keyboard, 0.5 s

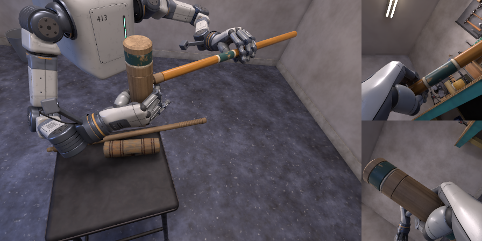R -40 280 371, 39 -26 88, 88 -16 -44, 3, tips 16 37 120, 21 63 123, 4 47 122, -12 54 121, -28 90 109. L 211 257 494, 48 29 -83, -12 96 26, 0, tips 16 -46 120, 21 -54 124, 4 -51 122, -12 -57 120, -27 -57 109. Camera 1245, 9 73 68, 99 -12 0

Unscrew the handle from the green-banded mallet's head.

R> x3 thumb 0 -1 1 ring 0 -1 0 little 0 -1 0 L> a1 r1 s1 i18 j10 thumb 0 -3 0 index 0 3 0 middle 0 1 -1 ring 0 2 0
